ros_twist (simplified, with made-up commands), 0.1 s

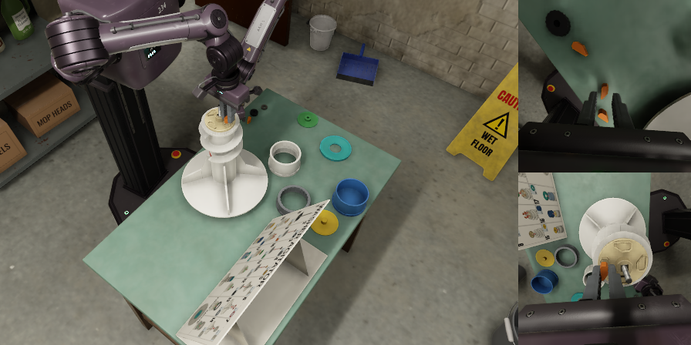R 421 -95 1063, 0 -1 -100, -99 16 0, 10. L 303 125 743, 0 0 -100, 73 -68 0, 22. Base. Camera 856 -755 1915, -26 52 -82, 88 48 2

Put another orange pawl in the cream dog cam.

right_twist: {linear: {x: 0.003, y: -0.004, z: -0.034}, angular: {x: 0.00, y: 0.00, z: -0.05}}
right_gripper: {position: 0.008}
left_twist: {linear: {x: 0.003, y: 0.000, z: -0.071}, angular: {x: 0.00, y: 0.00, z: 0.00}}
left_gripper: {position: 0.022}
cmd_vel: {linear: {x: 0.000, y: 0.000}, angular: {z: 0.00}}
